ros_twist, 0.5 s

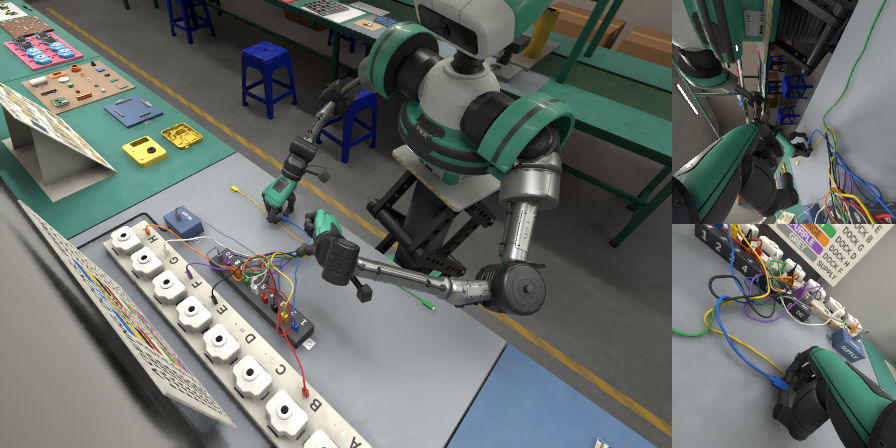R 434 -166 -5, 0 0 -100, 97 26 0, 1, tips 18 36 105, 19 60 107, 6 43 69, -10 40 61, -21 39 55. L 477 60 164, 36 -65 -67, 87 50 -2, 14, tips 17 -27 107, 17 -67 108, 6 -44 74, -10 -40 66, -21 -39 59. Base. Camera 721 516 796, -39 -55 -74, -85 52 6

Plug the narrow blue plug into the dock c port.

right_twist: {linear: {x: 0.000, y: 0.000, z: 0.016}, angular: {x: 0.01, y: 0.00, z: 0.00}}
right_gripper: {position: 0.000}
right_thumb: {thumb_x: 0.003, thumb_y: 0.026, thumb_z: -0.015}
right_index: {index_x: 0.005, index_y: -0.022, index_z: -0.014}
right_middle: {middle_x: 0.000, middle_y: 0.002, middle_z: -0.010}
right_ring: {ring_x: 0.000, ring_y: 0.002, ring_z: -0.006}
right_little: {little_x: -0.002, little_y: 0.002, little_z: -0.007}
left_twist: {linear: {x: 0.000, y: 0.000, z: 0.000}, angular: {x: 0.00, y: 0.00, z: 0.00}}
left_gripper: {position: 0.013}
left_thumb: {thumb_x: 0.000, thumb_y: 0.000, thumb_z: 0.000}
left_index: {index_x: 0.000, index_y: 0.000, index_z: 0.000}
left_middle: {middle_x: 0.000, middle_y: 0.000, middle_z: 0.000}
left_ring: {ring_x: 0.000, ring_y: 0.000, ring_z: 0.000}
left_little: {little_x: 0.000, little_y: 0.000, little_z: 0.000}
cmd_vel: {linear: {x: 0.000, y: 0.000}, angular: {z: 0.000}}
